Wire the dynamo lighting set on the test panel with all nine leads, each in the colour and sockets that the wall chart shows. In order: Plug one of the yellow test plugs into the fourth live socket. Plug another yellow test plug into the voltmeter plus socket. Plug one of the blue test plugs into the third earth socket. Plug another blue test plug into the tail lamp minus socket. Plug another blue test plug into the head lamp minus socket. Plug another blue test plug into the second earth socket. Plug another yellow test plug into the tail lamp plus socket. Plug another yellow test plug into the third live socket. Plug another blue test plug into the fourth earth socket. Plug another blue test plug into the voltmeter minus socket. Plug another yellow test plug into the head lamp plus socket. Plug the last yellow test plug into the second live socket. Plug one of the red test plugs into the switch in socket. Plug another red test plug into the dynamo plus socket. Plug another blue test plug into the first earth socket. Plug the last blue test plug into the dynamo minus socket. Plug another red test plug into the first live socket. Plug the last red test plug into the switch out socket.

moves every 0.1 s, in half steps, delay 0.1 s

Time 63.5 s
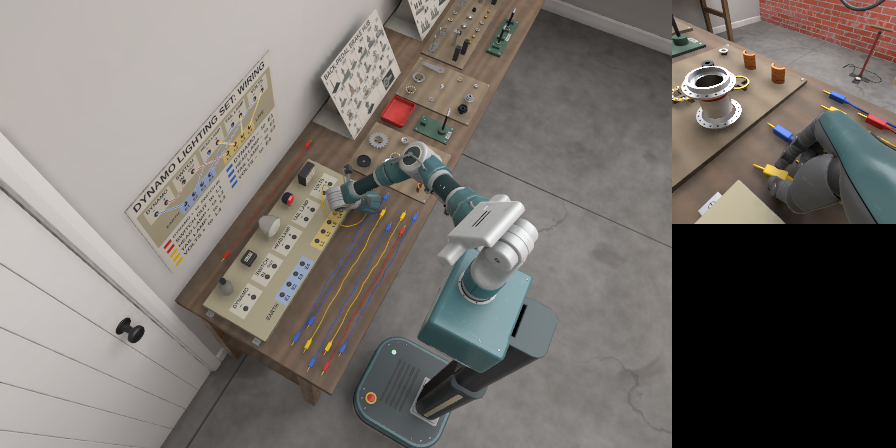C562 R542870474509585553599500484000t516534624i516556625m506543571r490540563l479539557e570775447

Rt500508498i501493498m500500497r500500497
Rt500506498i501494498m500500497r500500497l500500498
Rt499507498m500500497r500501497l500501498
Rm500500497
Rm500501498l500501499
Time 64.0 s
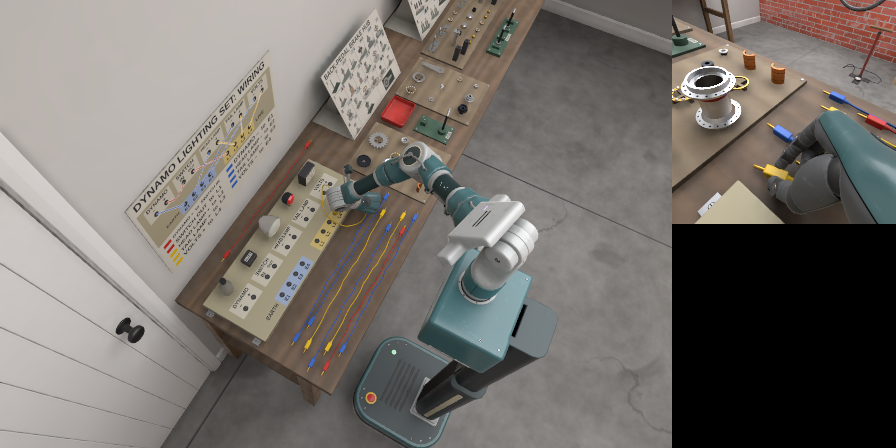C562 R542870474509585553599500484001t516534624i516557625m506544567r491540559l479540553e570775446

R501496497r499501499l500501499
R500492496
R499484494498506505500t500507499r499501499
R500474491497514515500t501507499r500501500
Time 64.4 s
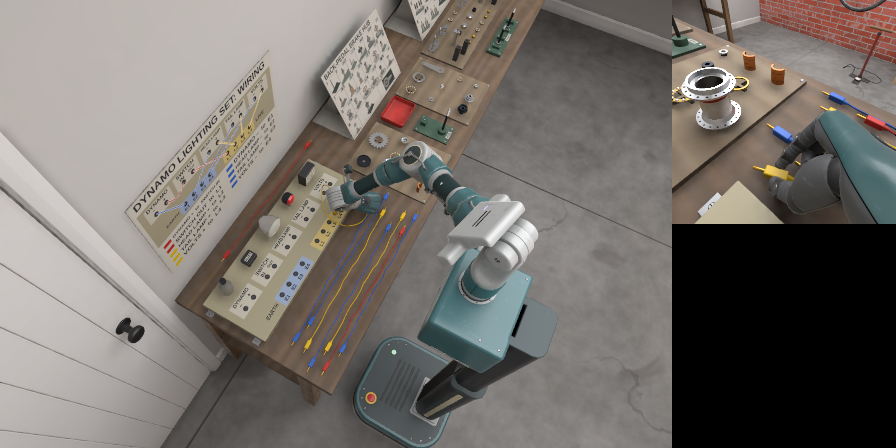C562 R542869474509585552599500484001t515534624i516557625m506545565r490541558l479541552e570775447

R498464492494524526500
R493460492492534534500
R488458495489540543500t502508498i501493498
R481460499489544545500t502507498
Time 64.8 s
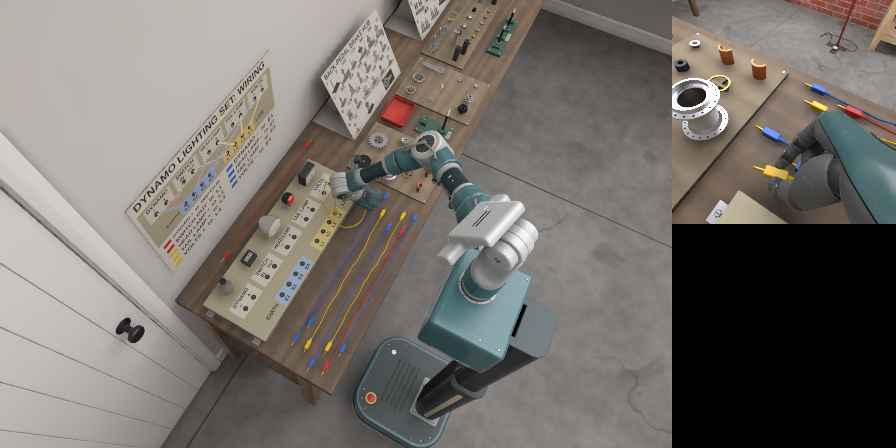C562 R540862472501588547592518464001t515534625i516557625m506545565r490542558l479541552e577769451

R477462504489544545500t502508497i501492497
R473466506489542545500t502507498i501493498
R473470508489542545500
R471474509489542545500
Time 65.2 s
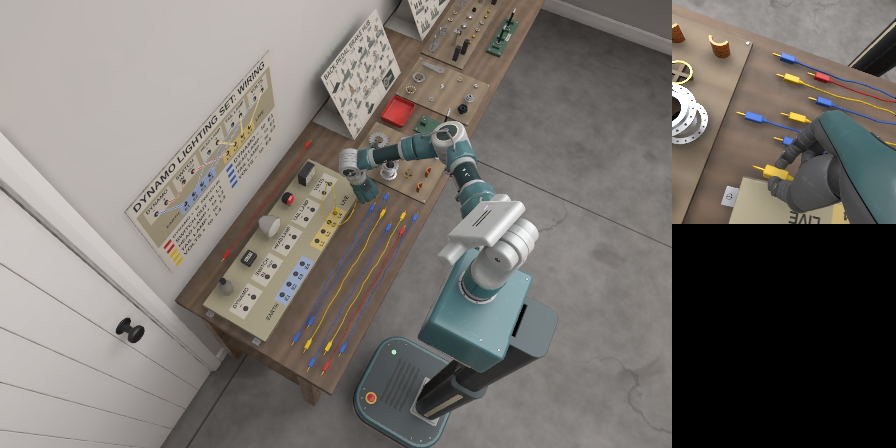C562 R534855473486590542566540437001t516534624i516557626m506545565r490542558l479541552e590764455

R469478510489542545500t501508498i501492497
R466480510489542545500t501507498
R465482511489544545500t501509497i501491497m500500499r500501499
R465482511490544547500t502510497i502490497m500500498l500501499
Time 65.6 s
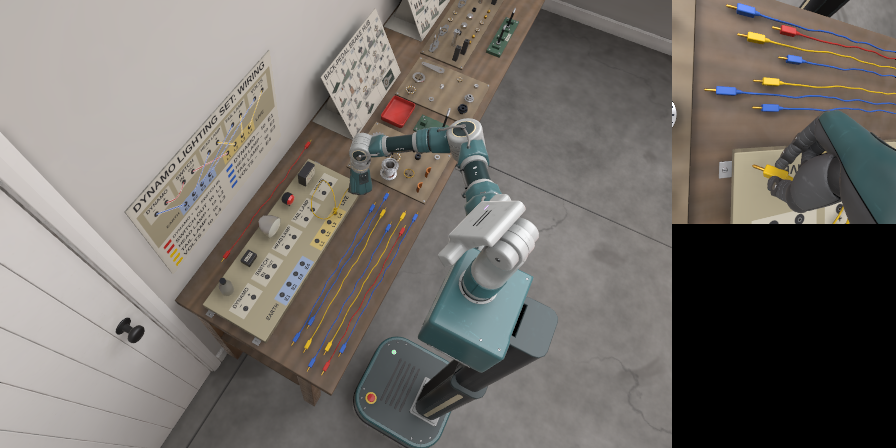C562 R527850476471586542529549418001t516534625i516557625m506545565r490542558l479541552e600762456

R465486511490542547500t502512496i502489496r500501498
R465488511489542545500t502513496i502487495
R463490512489542545500t502514495i502486494
R462492510490542547500
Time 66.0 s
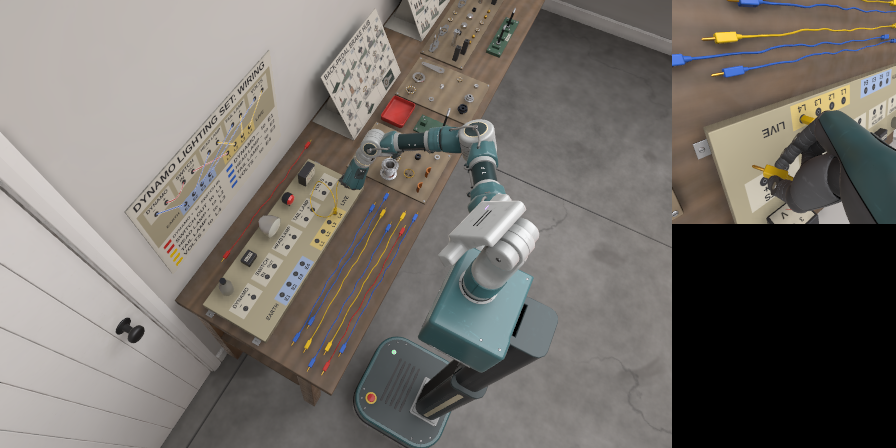C562 R519847479458578546486544412001t516535624i516556625m506545563r490543556l478542551e608762456

R461494508490542547500
R461498508490542547500
R463506507490542544500
R468516504490540544500
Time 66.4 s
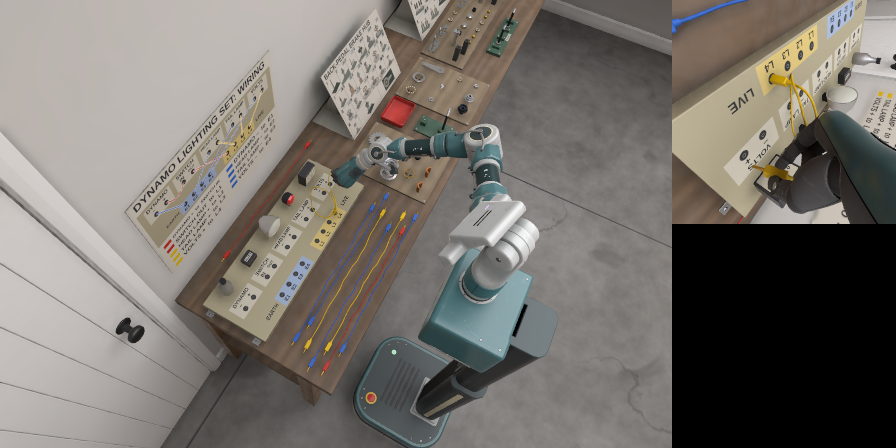C562 R510846483450567555447526419001t516535624i516556625m506545563r490543556l478542551e612765455

R475522500491536542500
R487526498493530533500
R498522497497522523500
R503516496500512512500
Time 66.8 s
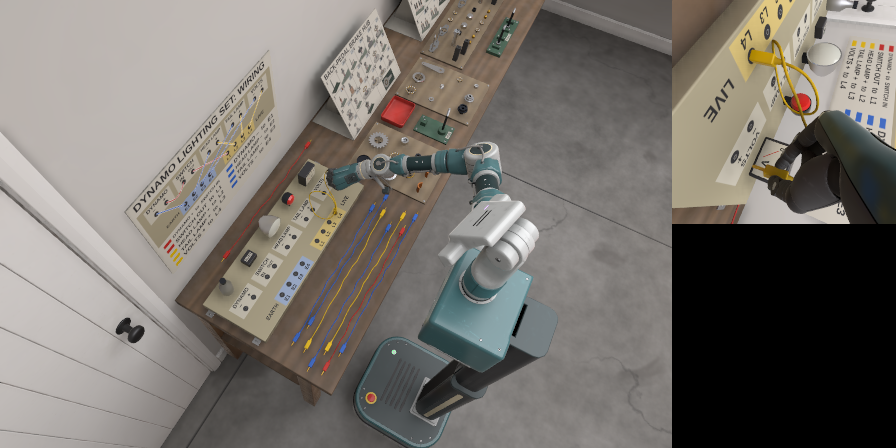C562 R506850484448557563425505434001t516535624i516556625m506545563r490543556l478542551e615778449

R501508497500504504500t502510497i502490497m500501499
Rt501506499i501494499
Ri501494498m500500501
Rr500500501l500499501
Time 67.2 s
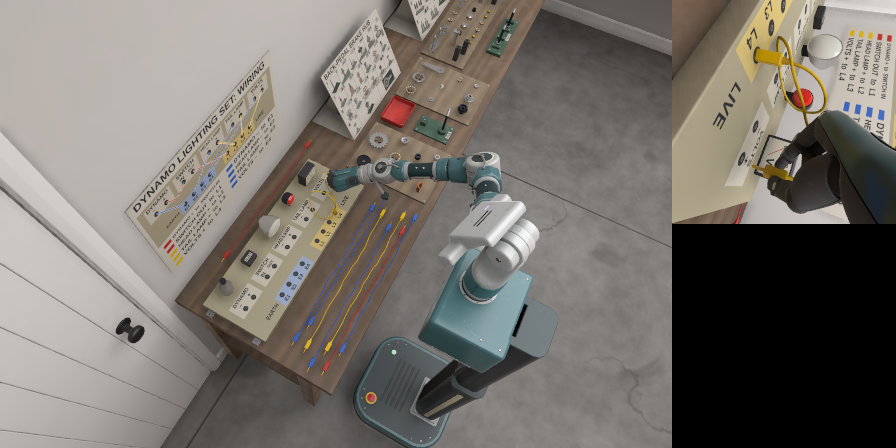C562 R506852485449556565422502437002t516534624i516557626m507546563r490543556l478542551e617784446

Rm500499502r500499501
hold
hold
R499496494
hold
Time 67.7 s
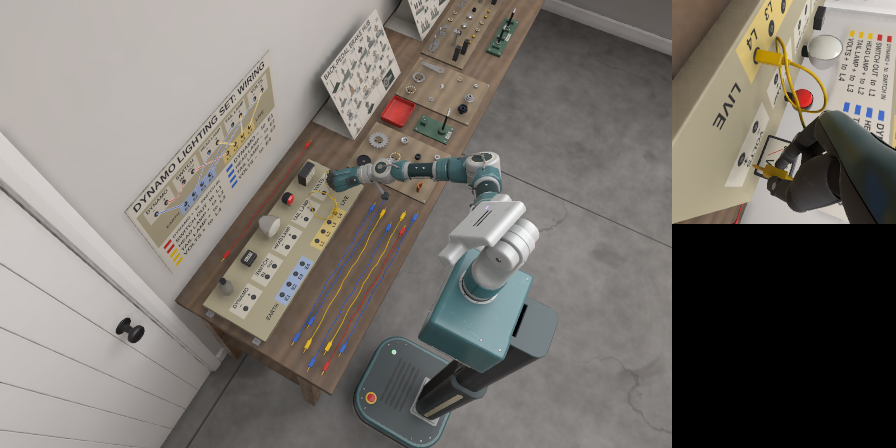C562 R506852485449556565423502437001t516534625i516557625m507544565r490542557l478541552e617784446

hold
hold
R501502497
R499506498
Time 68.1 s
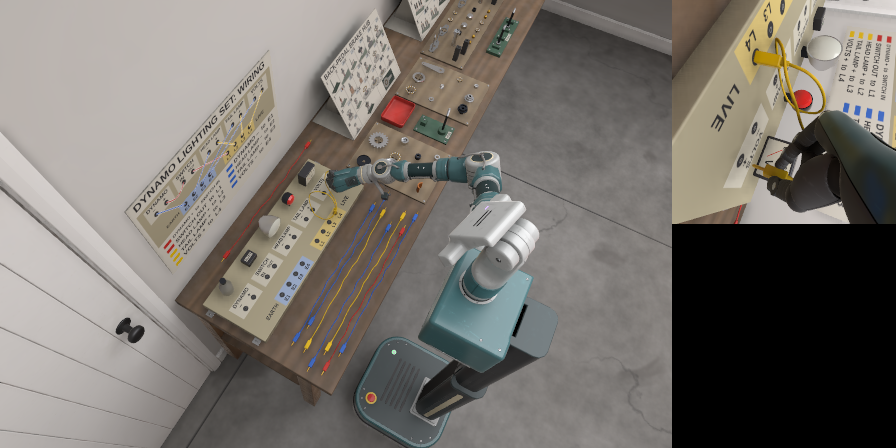C562 R506852484449556565423502437001t516534625i516557625m507544565r490542557l478541552e617784446

R500510496
R500508496501500497500
R500510496
R499508498
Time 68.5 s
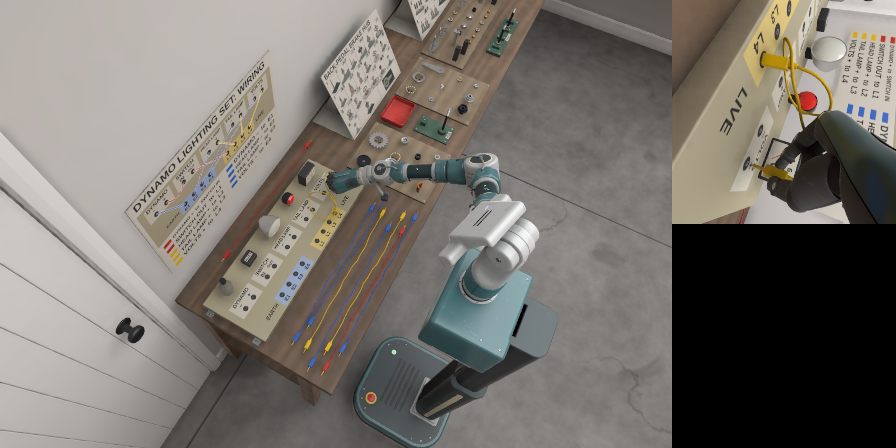C562 R506854484449556565423503437001t516534625i516557625m507544565r490542557l478541552e616785446

R501508497
R501506497
R501506497
R501504497
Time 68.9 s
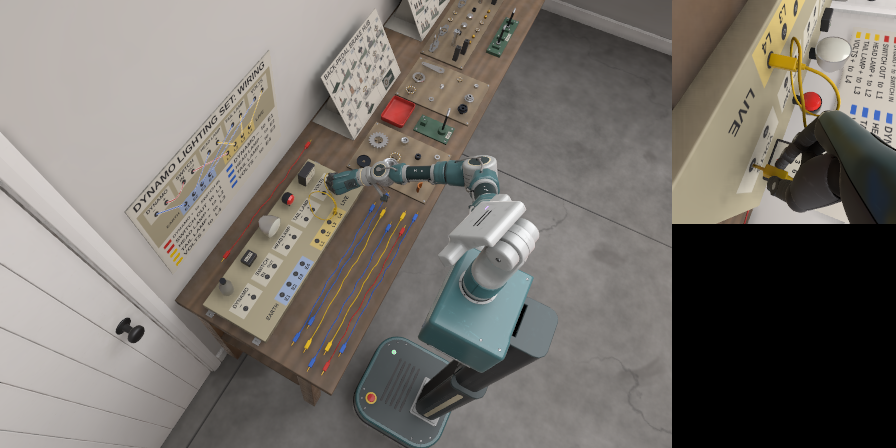C562 R506856484449557565423503437001t516534625i516557625m507544565r490542557l478541552e616787445

hold
hold
Rt499507498i501493498r500500501
hold
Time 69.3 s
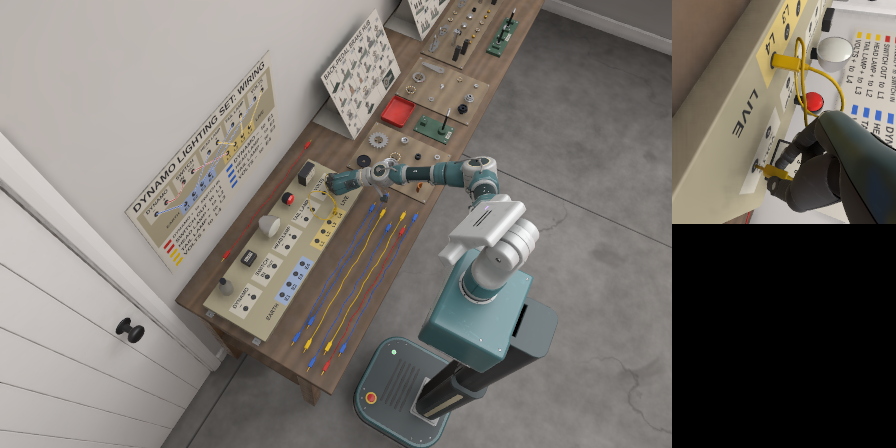C562 R506857484449557565423503437001t516534625i516557625m507544565r490542557l478541552e615788444

Rt500509497i501491497m500500501l501500501
R501498497t501514495i502486495l501500500
R503502498t501516494i503483494m500500499r500501499
R503506498r499501498l500501499
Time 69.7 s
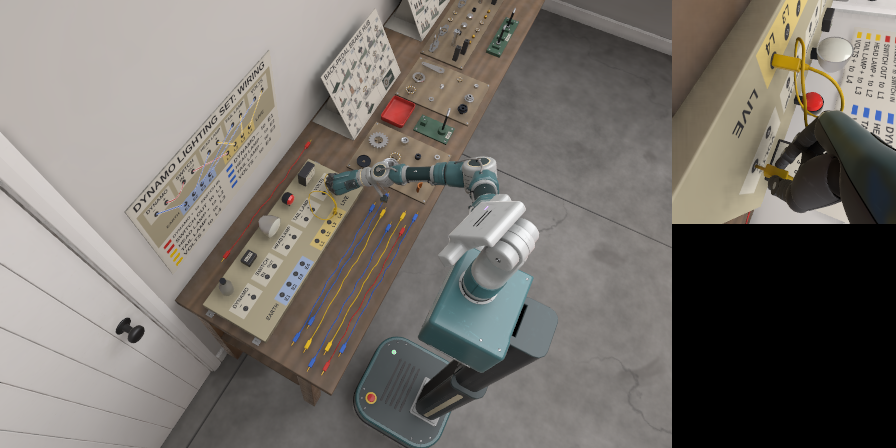C562 R506857484449556565423503437001t516535624i516557626m507544565r490542558l479541553e615788444

R504512500t501516495m500501498l500501499
R504516500t501517494i503481492
R505518502t502521492i504478490r500500499l500500499
R506518503t502524490i505475488
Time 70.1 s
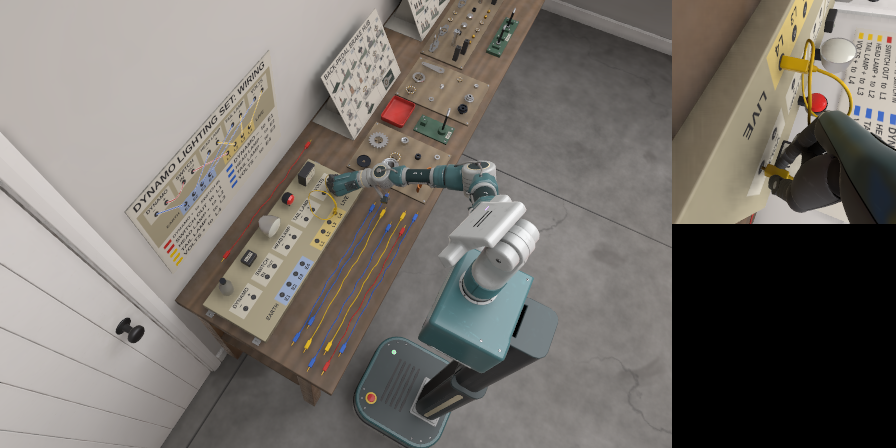C562 R506859484449556565423503437000t515536624i516557626m507545563r489543557l478542551e615790443

R506522503t503527488i505472486
R506522506t504530486i506469483m500500499
R507518508t505532484i507466481
R509518504
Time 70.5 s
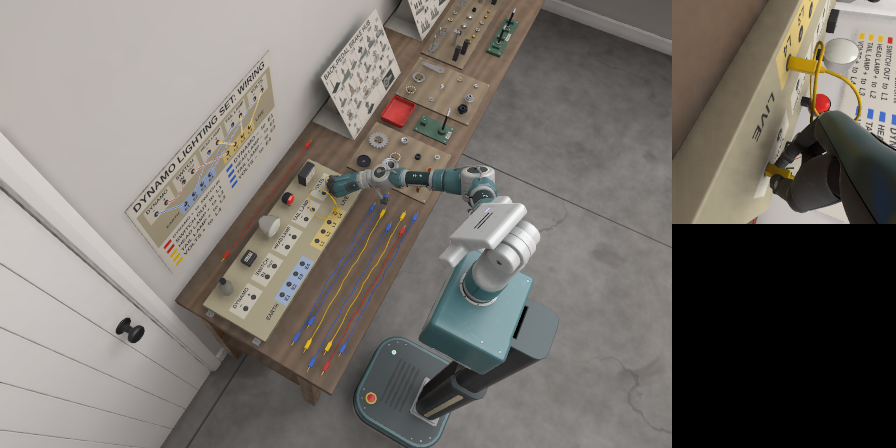C562 R506861485448556565423502436000t514537623i516558626m507545563r490543556l478542551e614793441

R511518503
R510518501t506530485
hold
hold
R504506500t503516494i503481492
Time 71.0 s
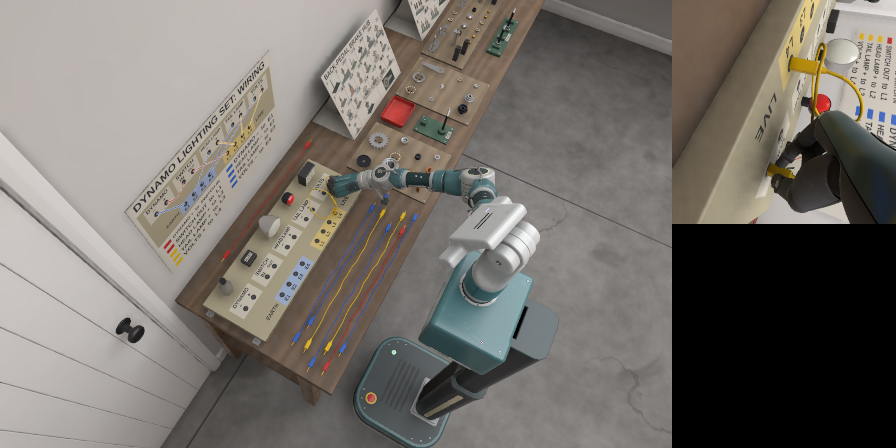C562 R506861485448556565423502436000t513538623i516558626m507545563r490543556l478542551e615794440

R501498497t501500500i500499500
R498496497t500499500i500501500
R500494496t500498500i500501500
R506482490500502500500t500498500i500501500
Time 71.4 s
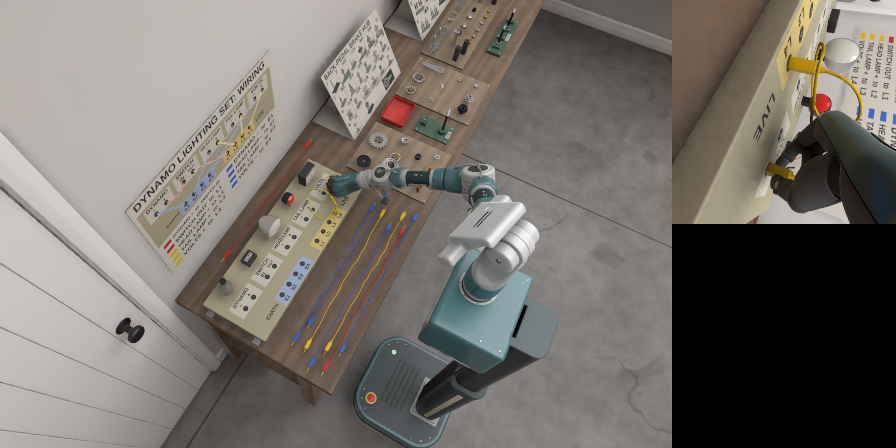C562 R506861485449556565423503437001t514536623i515560626m507545563r490543556l478542551e615792442

R508464477497502502500t500498500i500501500
R507440450486506503500t500493500i499506499m500499504r500500503l500499503
R502424426472510504500t501493501r500499504
R492424399460514506500i500504499m500499507r500497505l501498506
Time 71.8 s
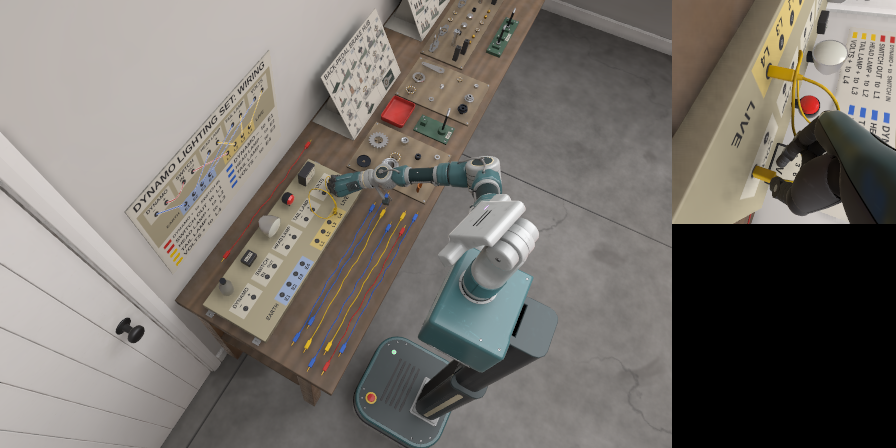C562 R507855480450559564421499438006t514533623i515563626m507545563r490543557l478541551e619785445

R484438381453514506500m500500505r500498505l501499503
R479454368448514506500m499501504r500500504l500501503
R478464366447516504500m499500502r500501503l500500502
R477474364447516504500m500500502r500500502
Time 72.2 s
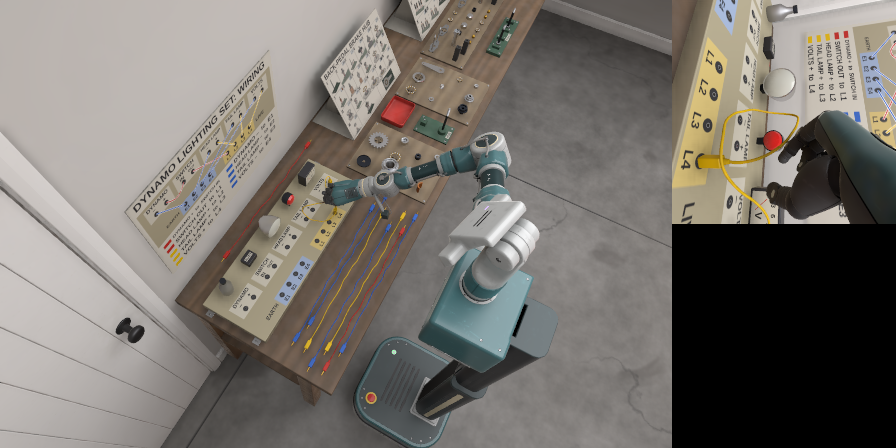C562 R505842457453575547416478450013t514528624i515567625m507544570r490540563l478540557e619770452

R474480363447514504500m500500502r500500502
R472486364448514501500m500500502l501500501
R471492365447514500500m500500502r500500501l501500501e465544490
R471498365447516500500e459552484
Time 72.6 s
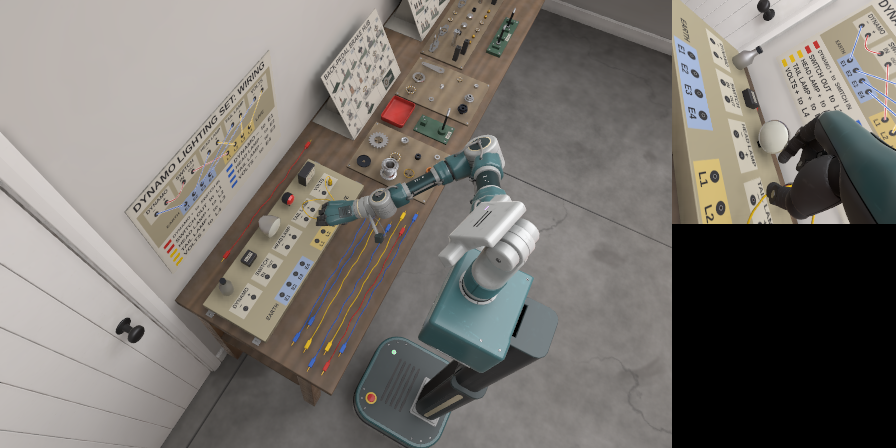C562 R500838428455587521412462472013t514528624i515567625m506544573r490541565l478540558e614774451

R472504364448516497500m500500501l500499501e459564475
R472508364449516494500e455572465
R472514364449516492500e454578455
R472518367451516491500e451580445
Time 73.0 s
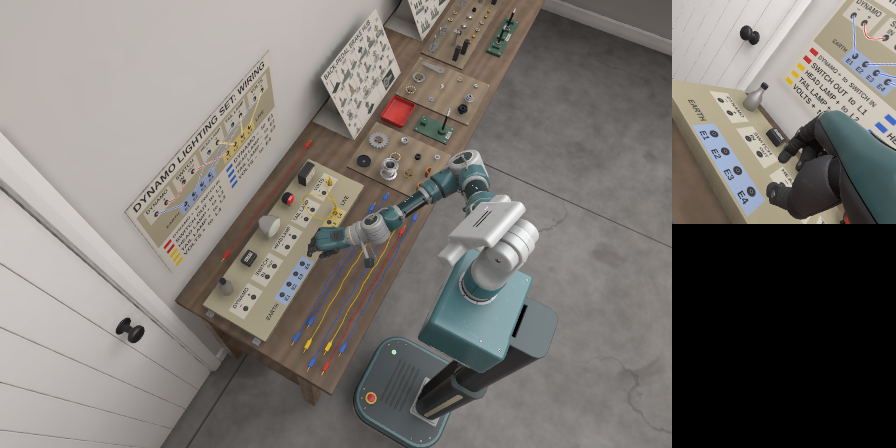C562 R494839399459591492409458497013t514528624i515567625m506544574r490541566l478539560e605787446

R470526368452518488500e450582434
R469534371454522482500e450584423
R471542374456524479500e450580411
R474550384460526477500e458574404
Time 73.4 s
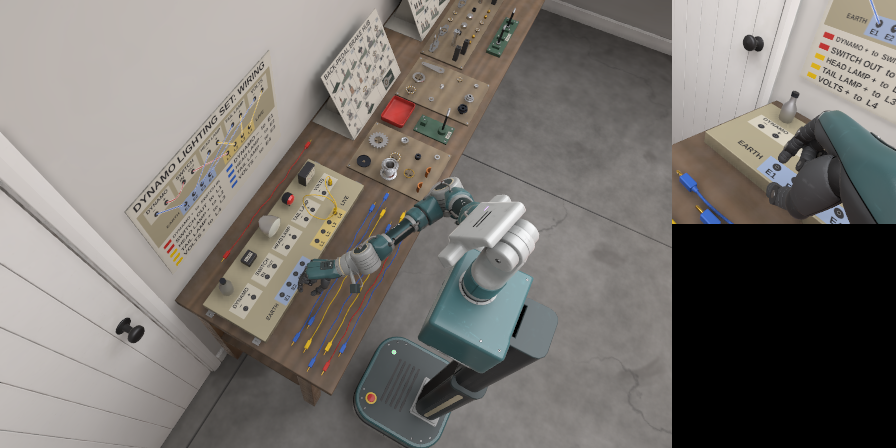C562 R488844371464587466407471523013t514528624i515567625m506544574r490541566l478539560e594804433

R477558401465528478500e467564404
R481564426472526479500
R488564450481522483500
R494552476490514490500
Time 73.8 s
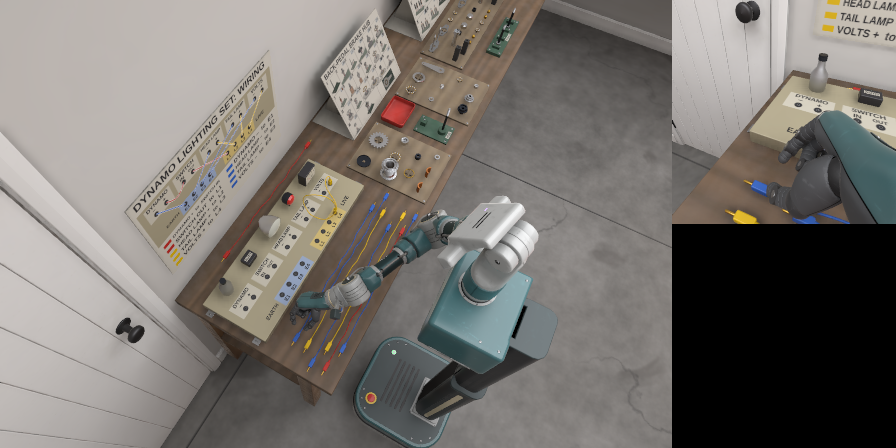C562 R483856350470581450411494544013t514528624i515567625m506544574r490541566l478539560e587818413

R497534490
R499516498
R501506497500500500500
hold
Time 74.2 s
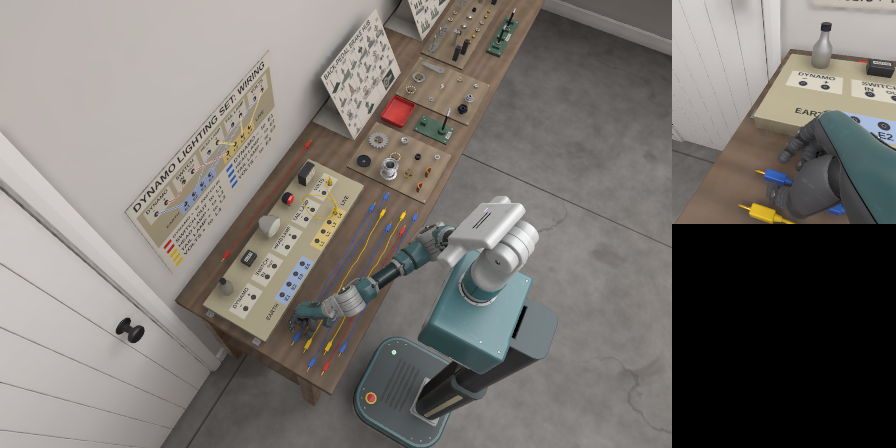C562 R482864347471580448413501550013t514528624i515567625m506544574r490541566l478539560e586821407

hold
hold
hold
R500500500
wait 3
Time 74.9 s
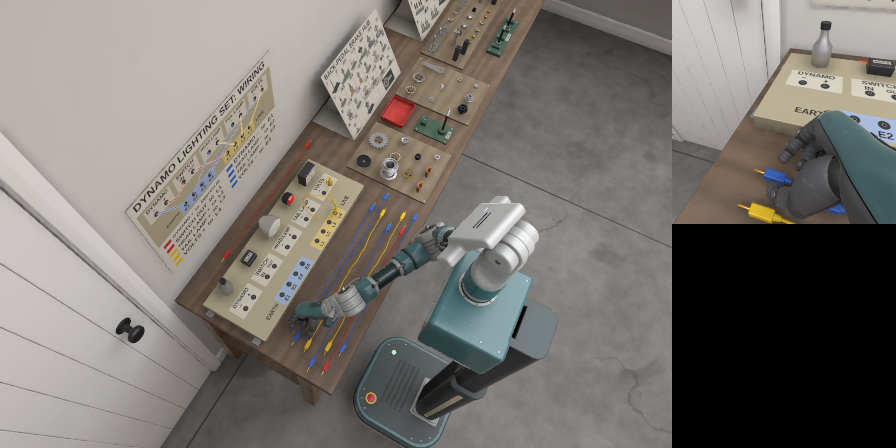C562 R482864347471580448414501550013t514528624i515567625m506544574r490541566l478539560e586821407

R501504497
R498506497
R496510497501502502500
R495510498
R494510497
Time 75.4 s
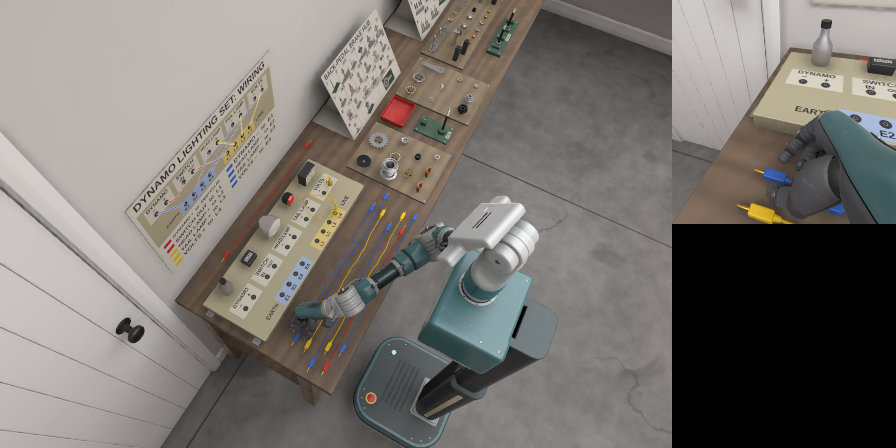C562 R481865347470580448414501551013t514528624i515567625m506544574r490541566l478539560e586821406

R495508498
R499510498502500499500
R501510497
R503512496
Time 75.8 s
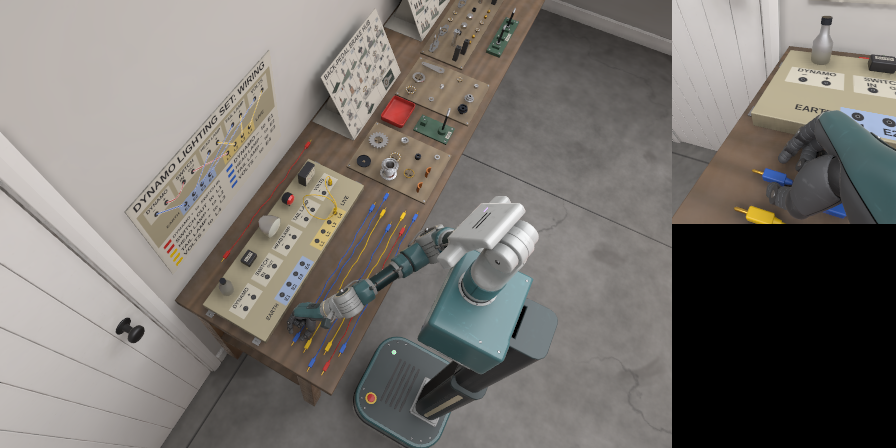C562 R480867348470580449414500551013t514528624i515567625m506544574r490541566l478539560e586822405

R501512497
R501512497
R501500497
hold
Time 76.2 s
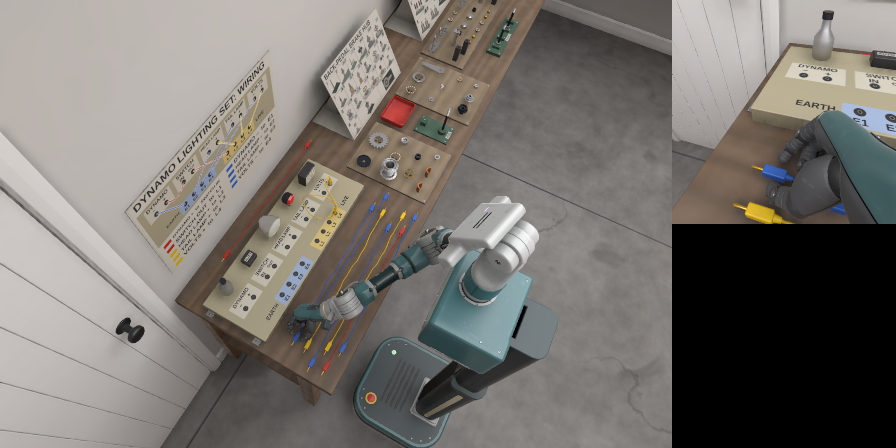C562 R481869347470580449414500551012t516528624i515567625m506544574r490541566l478539560e586822404

Rt499499500
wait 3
Rt500501500i500499500
Rt500504500i500496500
hold
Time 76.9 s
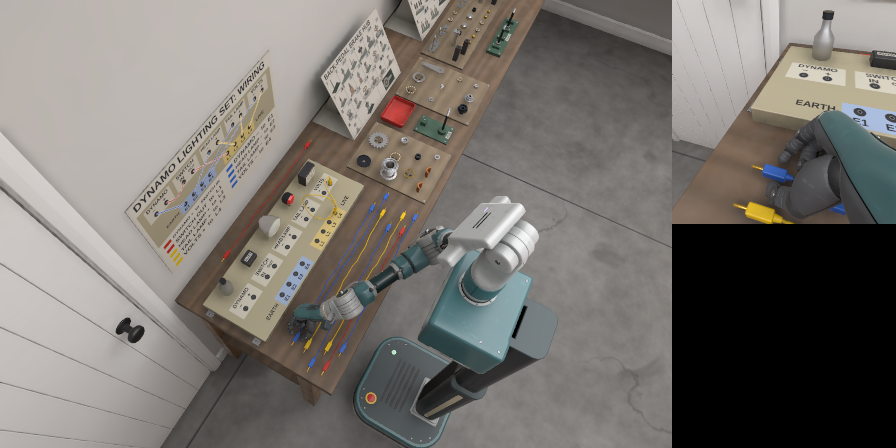C562 R481869347470581449414500551012t515528624i515567625m506544574r490541566l478539560e586822404

R499500498t500504500i500496500
Rt500504500i500496500
Rt499504500i500496500
R501500497t499504500i500495500
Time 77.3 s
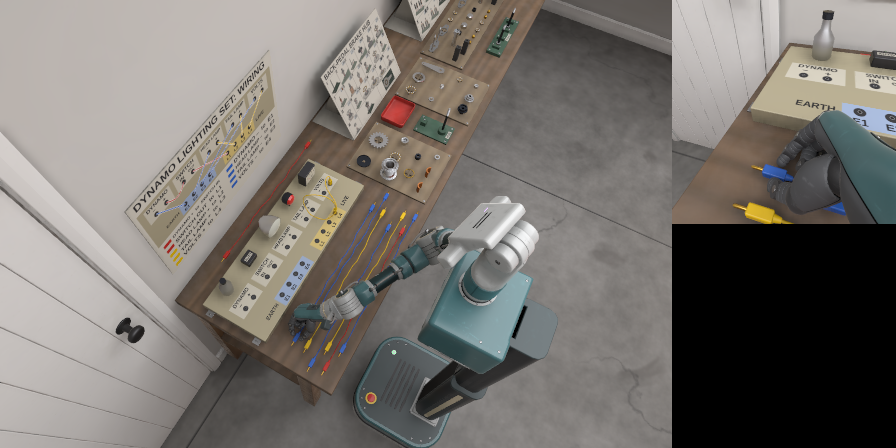C562 R481869347470581449414500551004t516533624i516561625m506544574r490541566l478539560e586822404

Rt499504500i500495500
Rt500501500i500499500
Rt500506498i501495498m500500499r500500499l501500499
Rt501511496i502490496m500500497r500500497l501500497
Rt501510497
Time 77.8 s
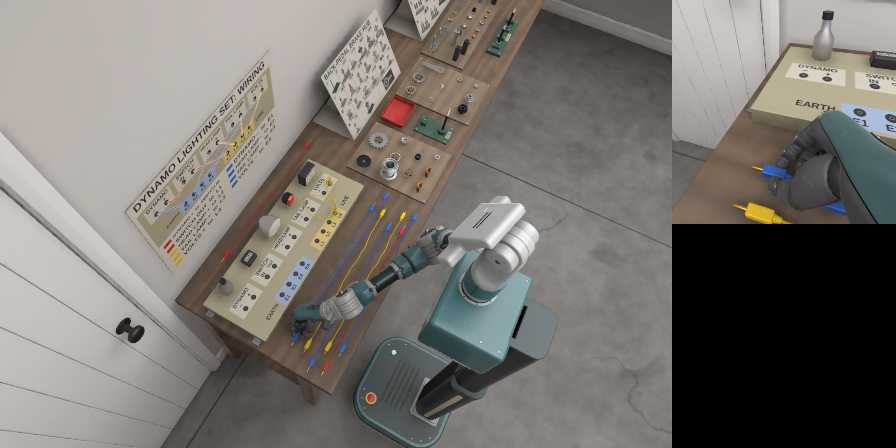C562 R481869347470581449414500551001t515535625i516559626m506544574r490541566l479539560e586822404

Rt500505498i501495498m500500497r500500497l501500497
Rm500500497r500500497l501501497
Rm500500497
Rm500500497r500500497l500501498
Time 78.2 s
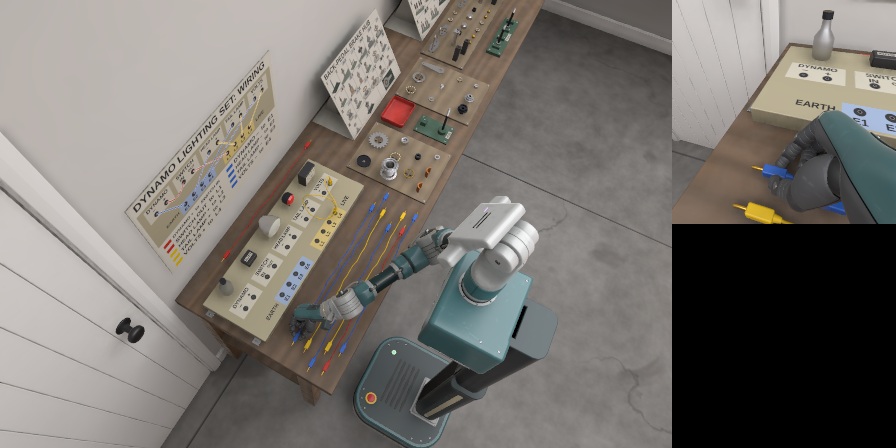C562 R481869347470581449414500551001t516535624i516558625m506544570r490540562l479539556e586822404

hold
Rm500500497r500501498l500501499
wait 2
R503492501501500502500
R504482503504498503500
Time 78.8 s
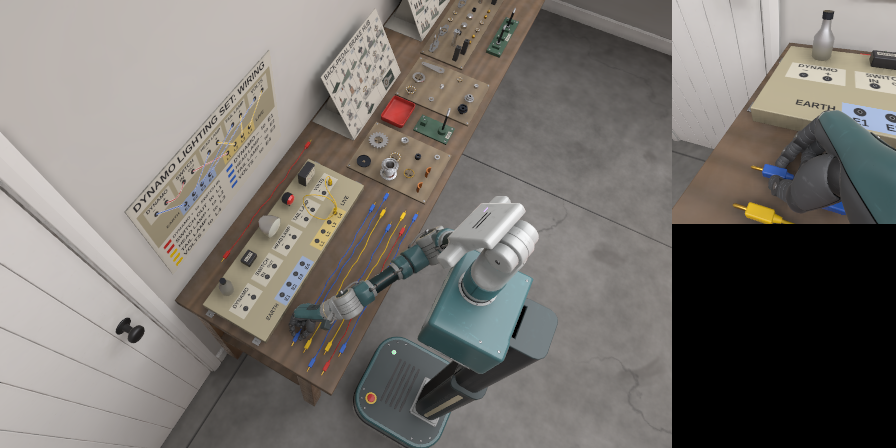C562 R481869347470581449414500551001t515535624i516558625m506544565r490541559l479541553e586822404

R505468509516488507500
R503458514527476512500
R504452523539468517500
R503452530545462519500
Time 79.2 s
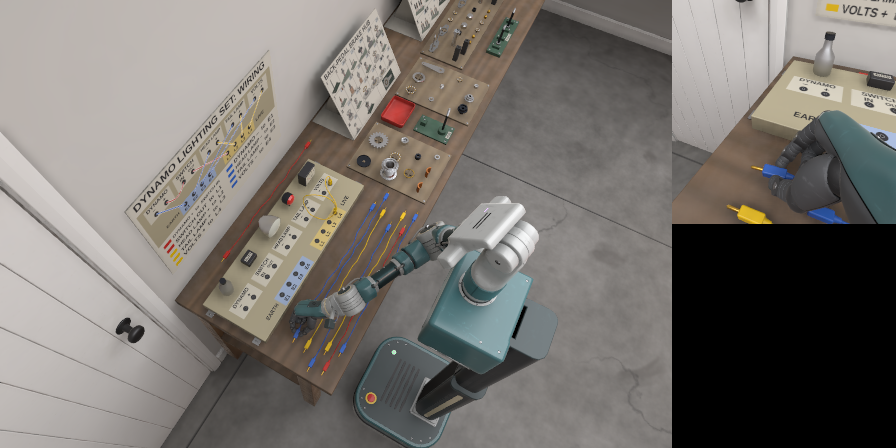C562 R481864350470584455410491543001t515535624i516558625m506544565r490541559l479541553e586820409

R503456537547460519500e482452574
R501462543547460519500e482446574
R500468546547460519500
R499472547546458520500
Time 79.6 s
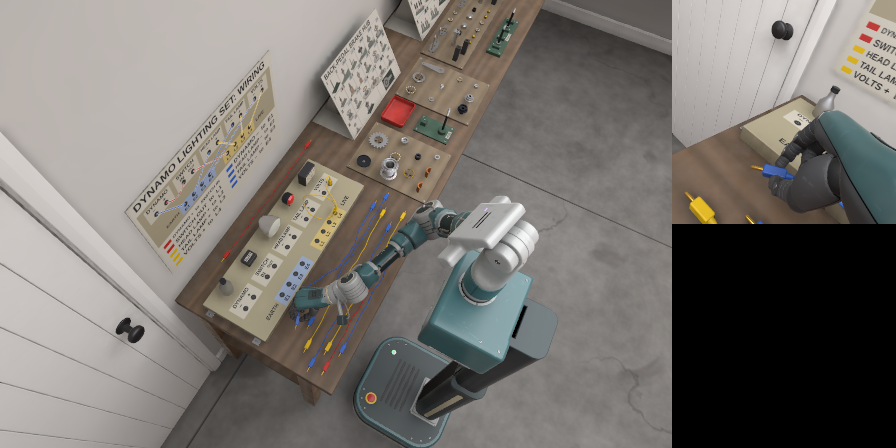C562 R482855359467591476406469511001t515535624i516558625m506544565r490541559l479541553e583811423

R500474548546460520500
R500478550547460522500t501506499i500495499r500501499
R499480551548460521500
R500484553547460519500
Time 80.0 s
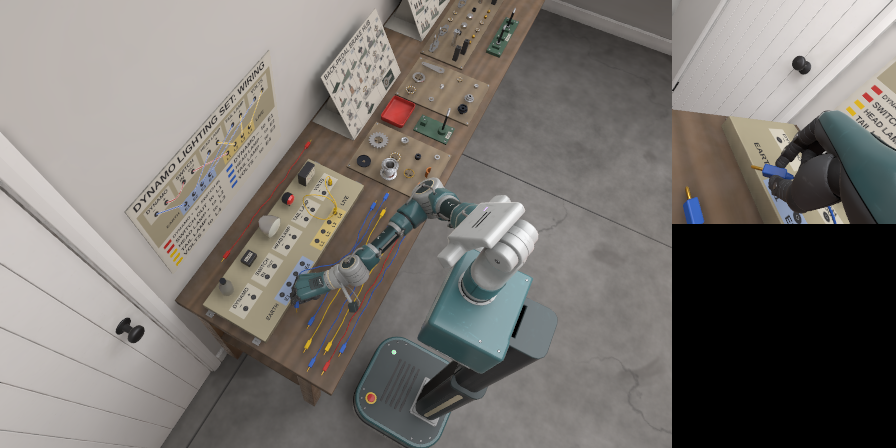C562 R481850370457590496414458472001t515535624i516559625m506544565r490541559l479541553e582800435

R500486553547460519500
R499490556547460519500
R499492556546460520500
R499496556546460520500
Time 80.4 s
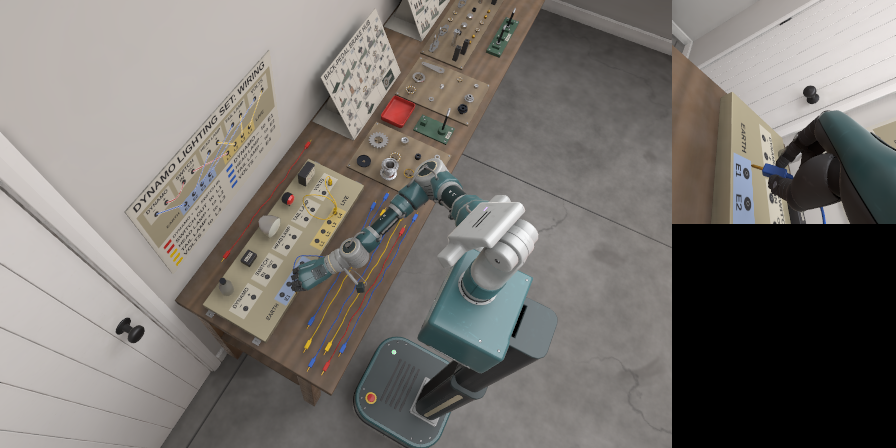C562 R480846382444582511433463435001t516536624i516559625m507544565r490542558l479541553e582789443

R501504552547460519500
R500510550547460519500
R501522534541464516500
R502530520533472514500
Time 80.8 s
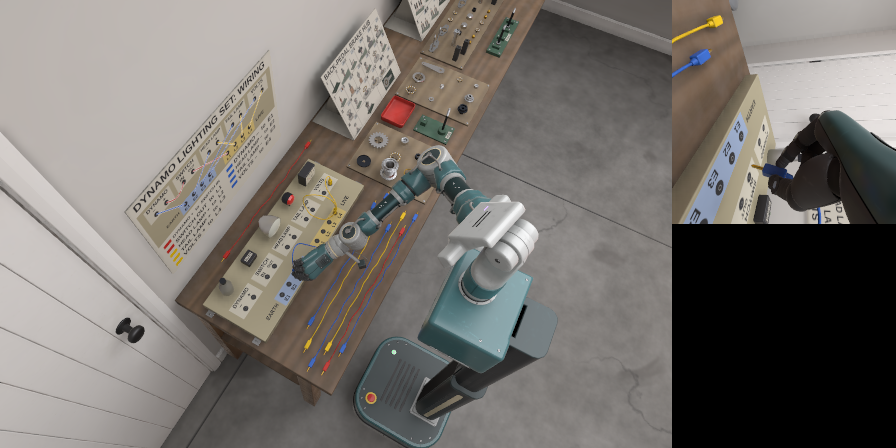C562 R479846394428567518460481410001t516536624i516559625m507544565r490542558l479541553e584781448

R503528505521482509500
R503518501
R501508497503498501500
hold
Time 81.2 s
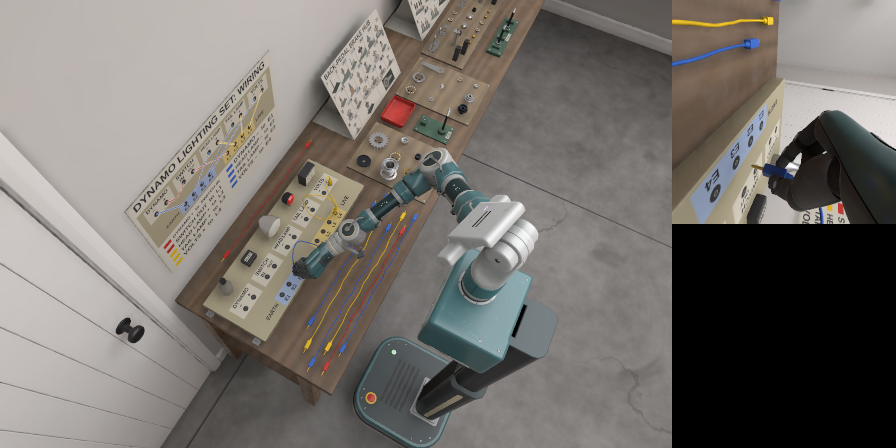C562 R479851397421559518474494403001t516536624i516559625m507544565r490542558l479541553e585784447

hold
hold
R501502497503500501500
R502508499
R503512498504500503500
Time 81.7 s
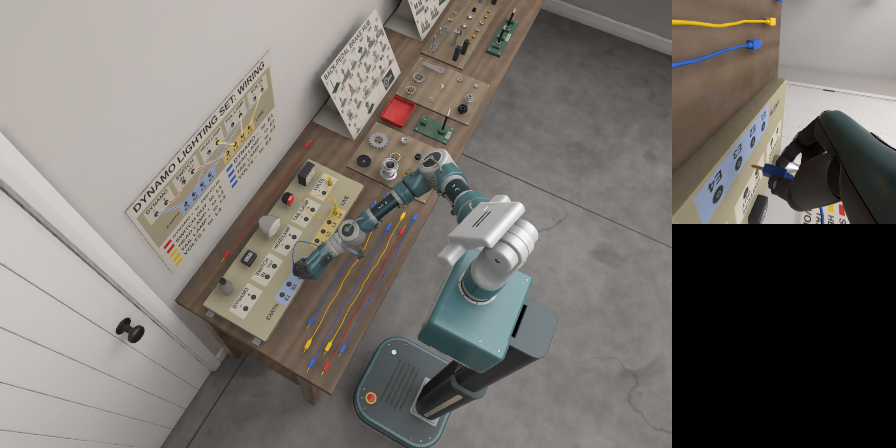C562 R479852397421558518475495403001t516536624i516559625m507544565r490542558l479541553e585784447

R503510496504500503500
R501510497
R499510498
R501508497
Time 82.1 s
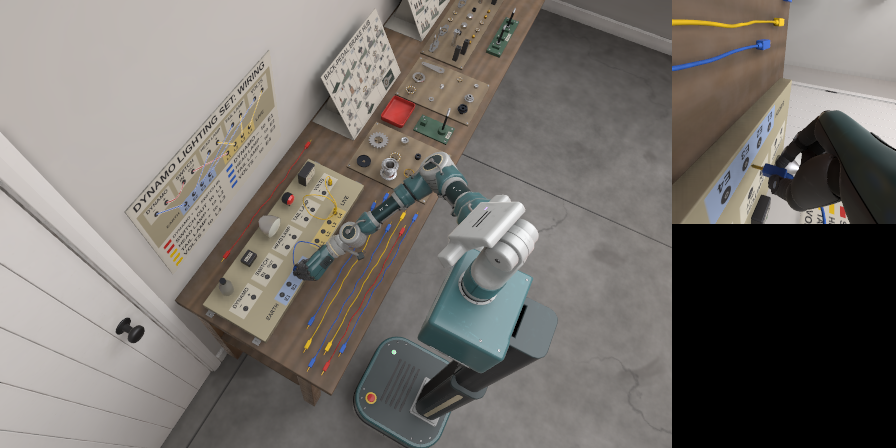C562 R479854397420557519475497403001t516536624i516559625m507544565r490542558l479541553e586787446

R501506497
R501506497
R501506497
hold
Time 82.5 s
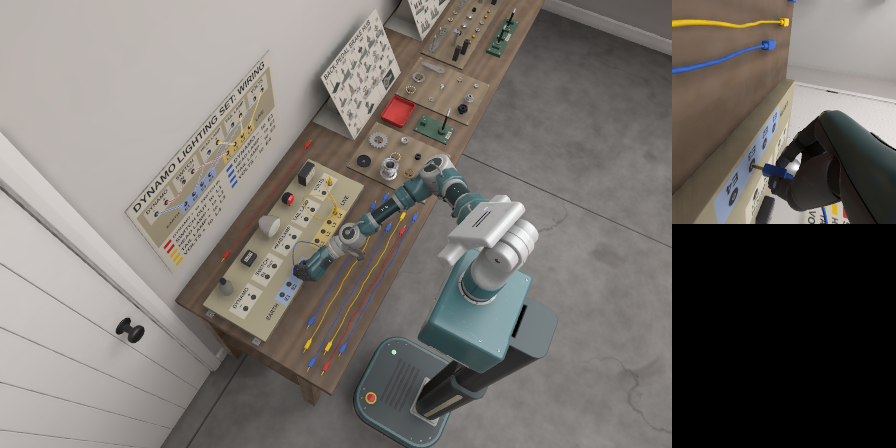C562 R479856397420557519475497403001t516536624i516559625m507544565r490542558l479541553e586788445

hold
hold
R502500499t501509497i502490497
R502502499t502514495i503485494l500500499
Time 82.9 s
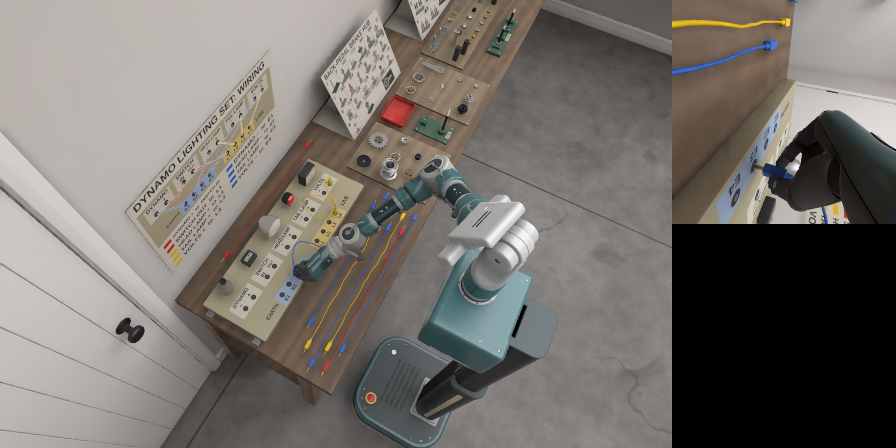C562 R479857397420557519475497403001t516536624i516559625m507544565r490542558l479541553e586789444

R503508501m500501499r499501498l500501498
R503514501t501515495i502484494m500501498
R503518501t501517494i502483494
R502520503t502520492i503479492
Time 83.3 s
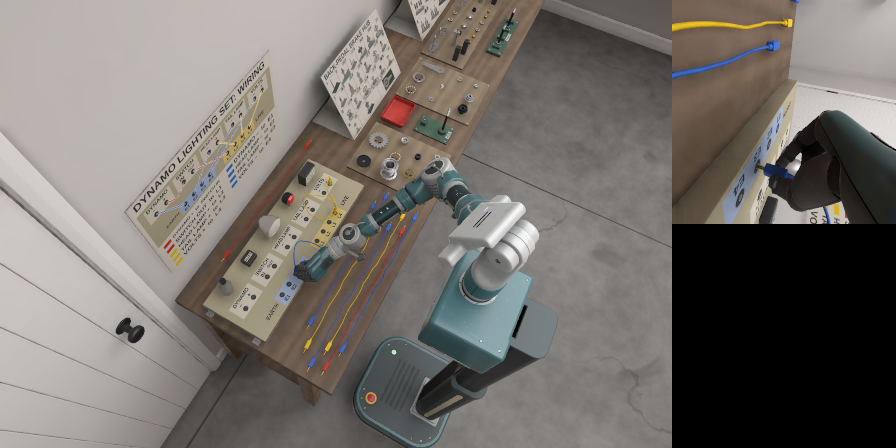C562 R480858397420557519475497403000t515537624i516558625m507545564r490543557l478542551e587790444

R500522504t503523490i505476489
R501522506t506525489i506472487
R499522507t507527487i507468483
R499518507502502499500t509530485i507465481
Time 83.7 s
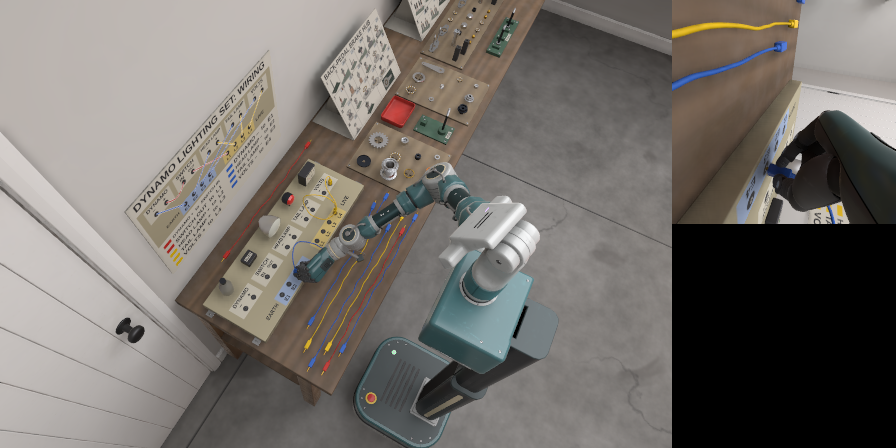C562 R480861398420557518475496403000t512539623i516559626m507545563r490543556l478542551e588793442

R504516507m500500499
R507514508i507466482
R507514508t509529486
hold
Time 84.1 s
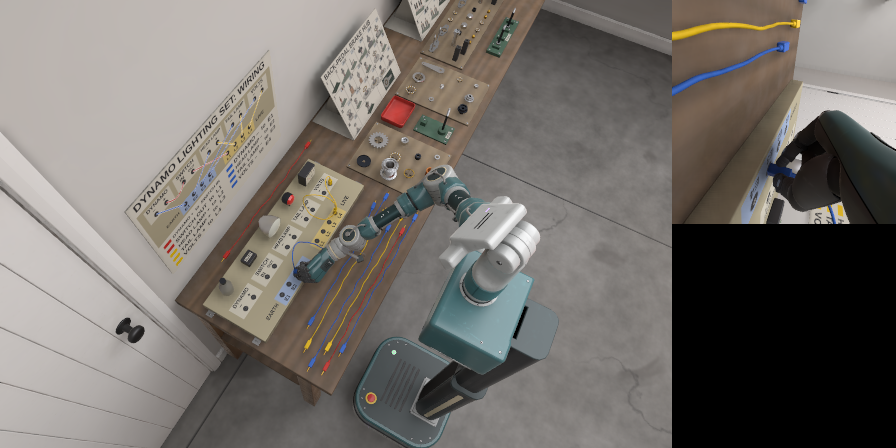C562 R480861398419556518475496403000t512539623i516560626m507545563r490543556l478542551e589795441

hold
R501506502t505515494i503482493
R499500498t500499500i500499500
R499498498i500501500
R501496497t500499500i500501500
